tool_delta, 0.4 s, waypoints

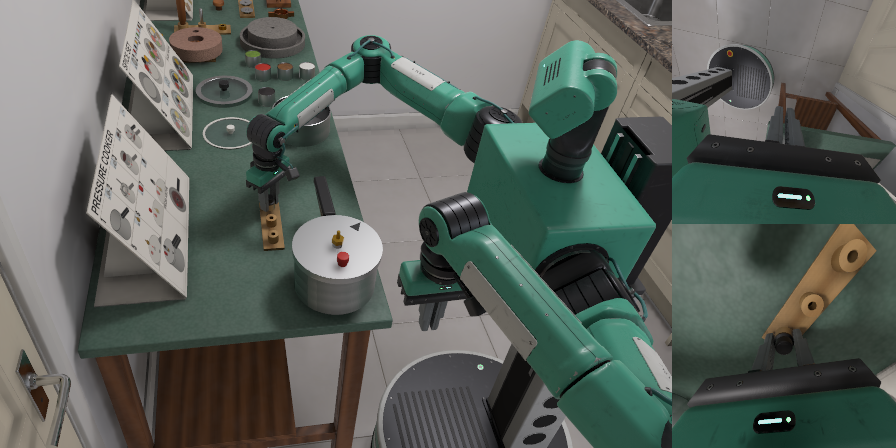R -110 985 1144, 1 100 0, -59 1 -81, 27. L 190 732 582, 1 100 0, -98 1 -18, 5. Camera 1874, 4 68 74, 100 -6 0

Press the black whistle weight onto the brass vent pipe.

R532511440500500500473 L500500500500500500503
